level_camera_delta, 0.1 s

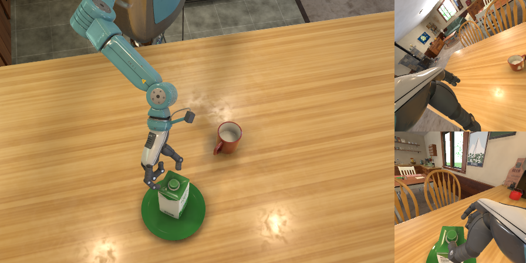R -25 1016 397, 43 79 -43, -70 -1 -71, 40, tips 14 9 116, 15 85 116, 6 43 74. L 188 849 959, 0 100 0, -85 0 53, 96, tips 15 12 123, 21 -106 124, 4 -106 125. Camera 1246, 4 88 47, 100 -5 0

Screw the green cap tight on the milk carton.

R477478529500500500501t501500500i500500500m500500500 L500500500
